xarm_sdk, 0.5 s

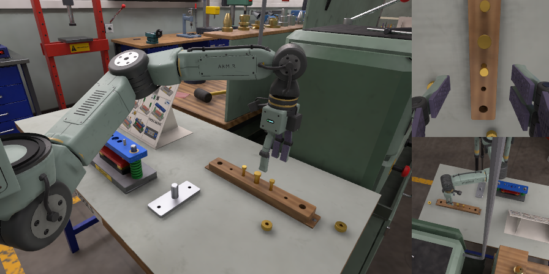R 724 -178 127, -1 0 -100, 100 -1 -1, 68. Base. Camera 198 -429 485, 65 60 -47, 68 -73 2
arm.set_servo_cartesian([724.4, -177.6, 126.9, -179.6, -0.2, 89.5])
arm.set_gripper_position(481)
base.move(0.0, 0.0, 0.0)

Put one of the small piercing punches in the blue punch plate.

arm.set_servo_cartesian([729.6, -184.5, 107.3, -180.1, 0.1, 89.5])
